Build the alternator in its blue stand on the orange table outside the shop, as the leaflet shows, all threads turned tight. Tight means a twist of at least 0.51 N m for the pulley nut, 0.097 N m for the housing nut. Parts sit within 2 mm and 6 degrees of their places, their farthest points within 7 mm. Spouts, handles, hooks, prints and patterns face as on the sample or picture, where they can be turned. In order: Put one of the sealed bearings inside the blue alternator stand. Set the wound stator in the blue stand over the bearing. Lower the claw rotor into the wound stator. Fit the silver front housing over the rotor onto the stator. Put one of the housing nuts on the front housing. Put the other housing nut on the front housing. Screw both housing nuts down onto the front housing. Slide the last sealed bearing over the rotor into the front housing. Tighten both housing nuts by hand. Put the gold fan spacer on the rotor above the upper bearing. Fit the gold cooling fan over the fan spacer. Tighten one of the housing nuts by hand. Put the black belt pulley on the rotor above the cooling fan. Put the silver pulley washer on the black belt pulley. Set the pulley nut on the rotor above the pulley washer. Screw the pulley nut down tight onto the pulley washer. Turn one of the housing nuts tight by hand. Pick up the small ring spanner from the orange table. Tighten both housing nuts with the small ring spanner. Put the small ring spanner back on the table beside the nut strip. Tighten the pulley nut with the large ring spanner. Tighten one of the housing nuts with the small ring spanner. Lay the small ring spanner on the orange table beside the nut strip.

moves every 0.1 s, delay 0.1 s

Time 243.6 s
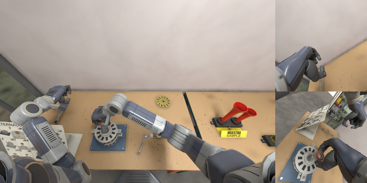C550 R451647312500600500402500518035t515520624i524570625m506570625r490543556l478542551e547620286 L404626345500591540500540409010t517471606i518435608m506457574r490460566l479461559e442634252 E500550

R502512499
hold
hold
hold
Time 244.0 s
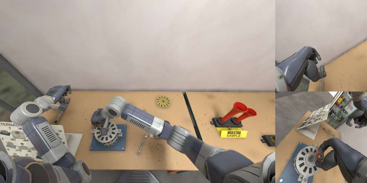C550 R451651312500600500402500518035t515520624i524570625m506570625r490543556l478542551e546621285 L404626345499591540500540409010t517471606i518435608m506457574r490460566l479461559e442634252 E500550

R501505499
R501510498
R502512498
R502511499
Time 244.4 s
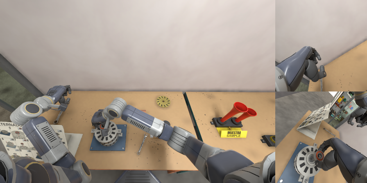C550 R451654312500600499402500518035t515520624i524570625m506570625r490543556l478542551e547621284 L404626345500591540500540409010t517471606i518435608m506457574r490460566l479461559e442634252 E500550

R501511500
R501510499
R501510499
R501511499
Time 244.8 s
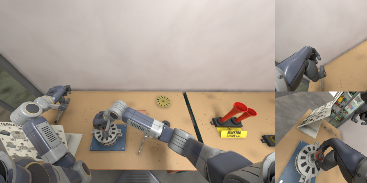C550 R451659312500600499402500518035t515520624i524570625m506570625r490543556l478542551e547623282 L404626345500591540500540409010t517471606i518435608m506457574r490460566l479461559e442634252 E500550

R501512499
R501511499
R501511499
R501510499
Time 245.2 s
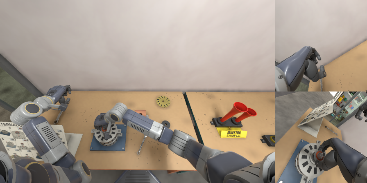C550 R451664312500600500402500518035t515519624i524569625m506570625r490543556l478542551e547624281 L404626345500591540500540409010t517471606i518435608m506457574r490460566l479461559e442634252 E500550

R501506499
hold
hold
R501499499
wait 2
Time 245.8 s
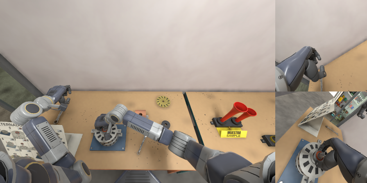C550 R451666312500600500402500518035t515519624i524569625m506570625r490543556l478542551e548624280 L404626345500591540500540409010t517471606i518435608m506457574r490460566l479461559e442634252 E500550

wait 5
R501500499t501511498i499495499m500496499
R501501500t500503500i500499500m500499500
Rt500499500i500501500m500501500
R501500499t500498500i500502500m500502500
R501497499500500498500t500497500i500503500m500504500
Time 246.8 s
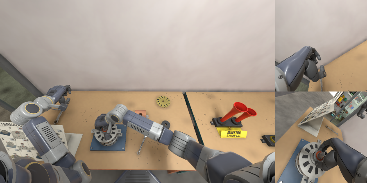C550 R451666312500600500402500518038t515518624i524571625m506571625r490543556l478542551e548624280 L404626345500591541500541409010t517471606i518435608m506457574r490460566l479461559e442634253 E500550

R501492500500500497500t500497500i500503500
R501489500500500496500t500499500i500504500m500503500r500499501l500500501
R501490499500500496500t500501500m500502500r500498504l501498503
Ri500502500m500502500r500499503l501497504
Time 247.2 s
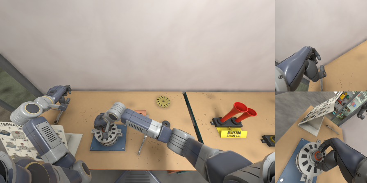C550 R451663312505600500402505518045t515515624i524575625m506575625r490542557l478542552e546622282 L404626345500591540500540409010t517471606i518435608m506457574r490460566l479461559e442634252 E500550

Rr500499506l500499504
Rl500500503
Rl500500503
Rt500505500i500496500m500496500r500499504l501499503
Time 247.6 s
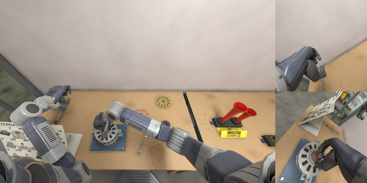C550 R451662312506600500402506518045t515516624i524576625m506577625r490541563l478540557e545622283 L404626345500591540500540409010t517471606i518435608m506457574r490460566l479461559e442634252 E500550

R501499499t500512500i500488500m500488500
R501499499499500500500t500509500i500492500m500491500r500500502
Rt500505499i499498499m500498499r500501500
Rt500502500i500497500m500497500
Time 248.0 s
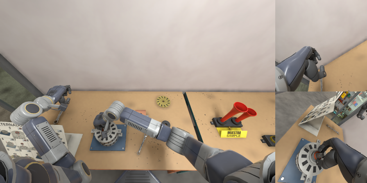C550 R451662312506600499402507518026t516526624i524567625m506567625r490540566l479539559e545622283 L404626345500591540500540409010t517471606i518435608m506457574r490460566l479461559e442634252 E500550

R502499499500500499500t500501500i500498500m500498500
Rt500506498i500495499m500496499r500500498l500500499
Rt500501500i500499500m500499500r500499500l500500501
Rt500505499i500498500m500498500r500500499l500500499
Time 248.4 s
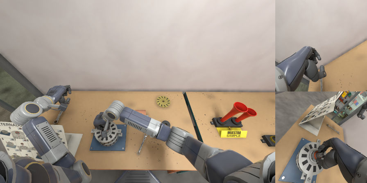C550 R452662312507600498402508518019t516530623i524564625m506564624r490541565l479539559e545621284 L404626345500591540500540409010t517471606i518435608m506457574r490460566l479461559e442634252 E500550

Rt499499501i500500501m500500501r500500501l500500501
Rt500501500i500499500m500499500
Rt500498501i500501500m500501500
R502502498
R503505498
R504506498
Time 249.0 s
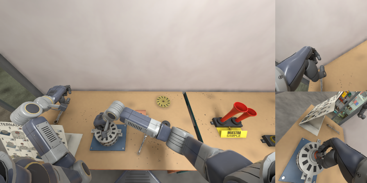C550 R452663312507600498402507518020t515529624i524564625m506564625r490540566l478539560e545622283 L404626345500591540500540409010t517471606i518435608m506457574r490460566l479461559e442634252 E500550

R505508498
R505510498
R506513498m500499501
R506515498
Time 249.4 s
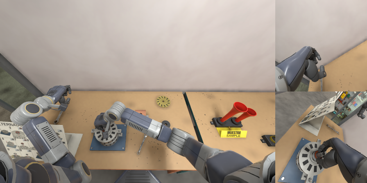C550 R452664313506600499402506518020t515529624i524565625m506565625r490540566l478539560e546622283 L404626345500591541500541409010t517471606i518435608m506457574r490460566l479461559e442634253 E500550

R506515498
R507516498t499500500
R507516497i500499501
R506517497
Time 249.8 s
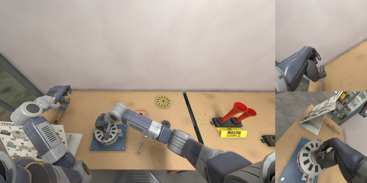C550 R452666313505600499402505518019t516530624i524565625m506563625r490540566l478539560e547623282 L404626345500591541500541409010t517471606i518435608m506457574r490460566l479461559e442634253 E500550

R506519497m500501501
R507520498m500502501
R507522498m500503501
R508524498m500504502
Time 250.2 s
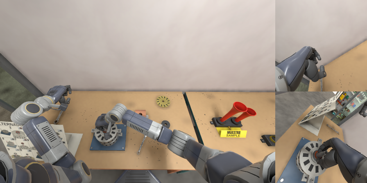C550 R452667313503600499402503518018t515529624i524562625m506562625r490540566l478539560e547623282 L404626345499591541500541409010t517471606i518435608m506457574r490460566l479461559e442634253 E500550

R508525497
R509525497i500504502m500505502
Ri500505502m500506502
R509526497i500506502m500507502
Ri501507503m501507503
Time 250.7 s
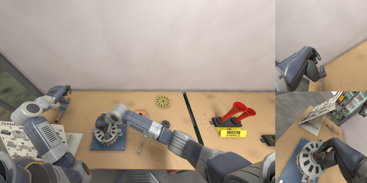C550 R451667314502600500402502518017t514529625i523561624m506561624r490540566l478539560e547624282 L404626345499591541500541409010t517471606i518435608m506457574r490460566l479461559e442634254 E500550

Rm501508503
Ri501508503
R509526497i501509503m501508503
Rt501501500i501510504m501508504
Rt501501500m501509504
R508525497t501496500i501516503m500514503
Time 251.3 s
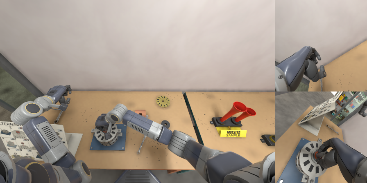C550 R451667314502600500402502518018t515529624i523561624m506563624r490540566l478539560e547624282 L404626345499591541500541409010t517471606i518435608m506457574r490460566l479461559e441634254 E500550

R507521498t500494500i501519502m500516503
R505516498i501520502m500516503
R501510499i501520502m500515503
R498504499i501519502
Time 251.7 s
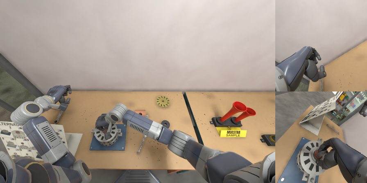C550 R452667313503600499402503518028t515524625i523566625m506569625r490540566l478539560e546624282 L404625345499591541500541409010t517471606i518435608m506457574r490460566l479461559e441634254 E500550

R498498499
R497490499i500498500
R498475499i500488499m500496499
R500467497i500488499m500490498
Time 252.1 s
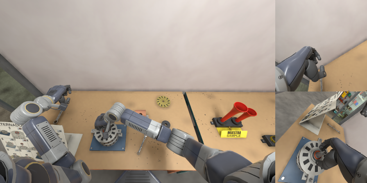C550 R452665312507600498402507518044t515523625i524583627m506581627r490540566l478539560e546622282 L404626345500591540500540409010t517471606i518435608m506457574r490460566l479461559e442634252 E500550

R501471498m500491498
R500479499m500495499
R500489499
R500497499
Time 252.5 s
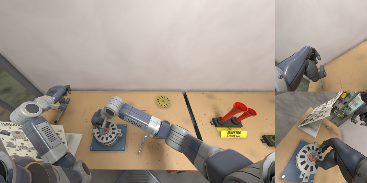C550 R451653313507600499402507518033t515523625i524571626m506571625r490540566l478539560e544620286 L404625345499591541500541409010t517471606i518435608m506457574r490460566l479461559e442634253 E500550

hold
hold
hold
Rt500495501i499506501m500495497
Rt500484502i497518502m499483485
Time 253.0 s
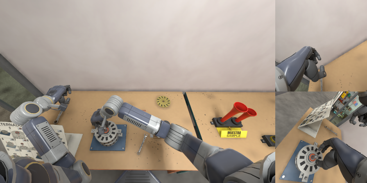C550 R451652312507600498402508518032t515523625i524571626m506571625r490540566l478539560e544619286 L404626345500591540500540409010t517471606i518435608m506457574r490460566l479461559e442634252 E500550

Rt500473500i494527500m499474466
Rt500472498i493526497m500482463
Rt500480497i494516496m501492469
Rm501498486
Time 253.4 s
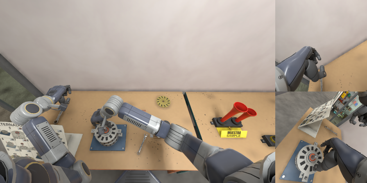C550 R451653312507600498402508518059t515498625i518599626m505545591r490540566l478539560e544619286 L404626345500591540500540409010t517471606i518435608m506457574r490460566l479461559e442634252 E500550

Rm500499494
Rm500500497
L501498499
L501493499
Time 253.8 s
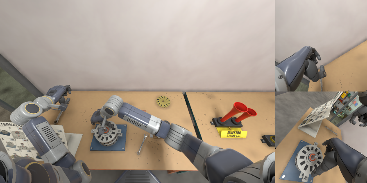C550 R451653312507600498402508518072t515488623i515606624m506543575r490540566l478539560e544619286 L404626345500591540500540409010t517471606i518435608m506457574r490460566l479461559e442634252 E500550

Rm500500499 L501488499
L501488499
L502491498
L501494499
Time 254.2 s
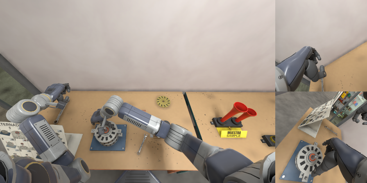C550 R451653312507600498402508518072t515488623i515606624m506543574r490540566l478539560e544619286 L404622345500591540500540409010t517471606i518435608m506457574r490460566l479461559e441633254 E500550

L501497499
hold
hold
B498500500
B489498500
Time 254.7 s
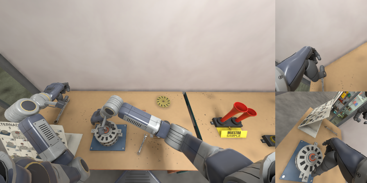C550 R451653312507600498402508518072t515488623i515606624m506543574r490540566l478539560e544619286 L404621345500591540500540409010t517471606i518435608m506457574r490460566l479461559e440633255 E500550

B476496500
B467495500
B470496500
B483498500
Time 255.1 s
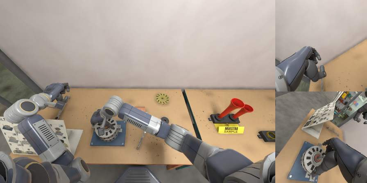C550 R451652311507600498402508518072t515488623i515606624m506543574r490540566l478539560e544620286 L404621343500591540500540409010t517471606i518435608m506457574r490460566l479461559e440633255 E500550

hold
hold
hold
hold
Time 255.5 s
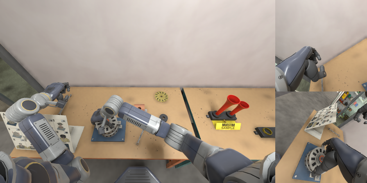C550 R451653313507600498402508518072t515488623i515606624m506543574r490540566l478539560e544619286 L404621345500591540500540409010t517471606i518435608m506457574r490460566l479461559e440633256 E500550

hold
hold
hold
hold
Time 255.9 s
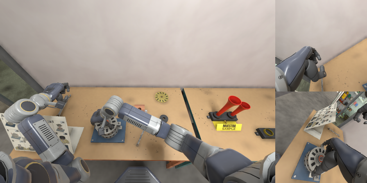C550 R451652312507600499402507518072t515488623i515606624m506543574r490540566l478539560e544620286 L404620344499591541500541409010t517471606i518435608m506457574r490460566l479461559e440633255 E500550

hold
R503501504500499500500t500507502i500498501 L501493502499498500500t500498500i500503500
R505500503500498501500t500515502i500489502 L501483499498496499500t500499499i500502499
R508499503500497501500t500515500i500489502 L502473497497494499500t501496498i501504498m500500498r500500498l500500498
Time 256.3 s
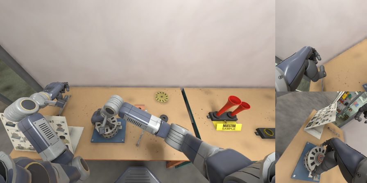C550 R452653313507600499402508517067t515491624i515604624m506543574r490540566l478539560e544619285 L404619344499592539502540408008t517470606i518436608m506457574r490460566l479461559e440633255 E500550

R510499504500496501500t500510497i500489500 L503471496496493499500t500501500i500501500m500500501r500500499l501500500
R511501508500495501500t500508492 L507482494495491498500t500499500i500503500m500500499l501500500
R512502510500494501500t501511485i500498497 L510499493494490498500t500501501i500500501m500500501r500500501l500500501
R513501512500493501500t501509486i500493487 L511513492494489498500t500500501i500499501
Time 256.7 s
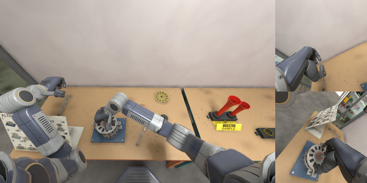C550 R455653317506600499401506510043t515509619i515589626m506543574r490540566l478539560e546620286 L405610343497594533514533407006t517469606i518439607m506457573r490460565l479461559e436631263 E500550

R514501511500493501500t501511490i500489482 L511520490494489498500i500498500
R514501511500493501500t501514496i501491485 L512526489495490498500i500499500
R513501510500493501500i501491494 L512530488495491498500
R512502510500493501500t501509499i501490499 L513532488495491498500
